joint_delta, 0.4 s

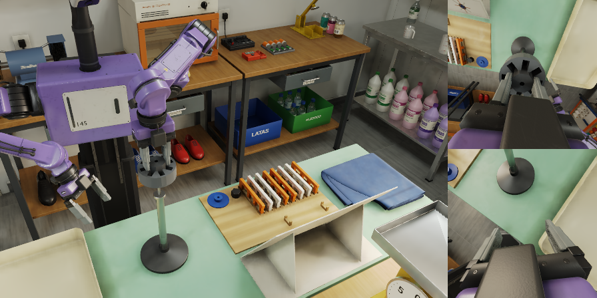R joints 125 46 45 140 50 41 -136, 391 -61 130, 35 44 -83, 78 -62 -1, 94. L joints 144 16 47 78 -3 -105 79, 524 113 376, 0 0 -100, 14 -99 0, 44. Torso joints 825. Base. Camera 1311 -13 1006, -74 29 -60, 34 94 3

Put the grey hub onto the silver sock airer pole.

L472520494564427589485490 B500500500
